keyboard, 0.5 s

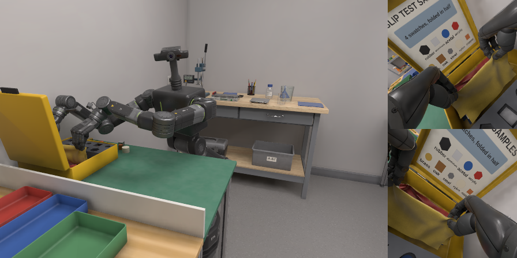R -667 411 1081, -5 99 -15, -31 -15 -94, 0, tips 15 41 123, 20 55 125, 4 56 124, -13 51 121, -27 53 110. L -512 402 1028, -20 98 -5, 57 15 81, 0, tips 14 -35 124, 17 -48 125, 3 -45 125, -13 -47 122, -28 -49 110. Base. Camera 1307, 1 29 96, 100 -2 0

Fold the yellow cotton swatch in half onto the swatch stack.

R> a9 f26 s26 k4 j1 L> a8 f24 s25 k3 q1 j2
